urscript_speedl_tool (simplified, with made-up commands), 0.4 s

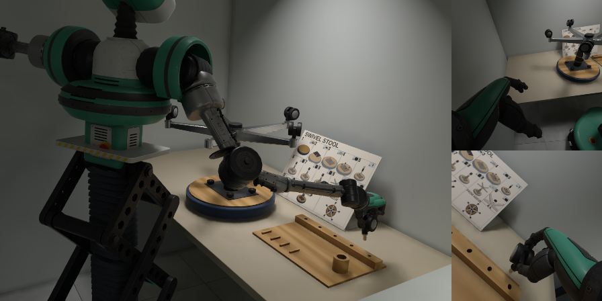R 481 622 1371, 27 92 27, 65 -38 66, 35, tips 17 21 124, 22 65 124, 7 78 125, -10 43 56, -22 41 51. L -581 386 1947, 33 88 -35, -71 -1 -70, 93, tips 15 7 124, 24 -101 125, 6 -101 125, -10 -40 66, -21 -39 59. Base. Camera 761, 2 29 96, 100 -5 0

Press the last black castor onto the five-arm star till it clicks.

right: speedl(in_tool([0.126, 0.047, -0.124, -0.01, 0.36, -0.92]), a=5)
right: rq_move(201)
right: set_thumb([0.000, 0.000, 0.000])
right: set_index([0.000, 0.000, 0.000])
right: set_middle([0.000, 0.000, 0.000])
right: set_ring([0.000, 0.000, 0.000])
right: set_little([0.000, 0.000, 0.000])
left: speedl(in_tool([0.000, 0.000, 0.000, 0.00, 0.00, 0.00]), a=5)
left: rq_move(8)
left: set_thumb([0.000, 0.000, 0.000])
left: set_index([0.000, 0.000, 0.000])
left: set_middle([0.000, 0.000, 0.000])
left: set_ring([0.000, 0.000, 0.000])
left: set_little([0.000, 0.000, 0.000])
set_base([0.000, 0.000, 0.000])
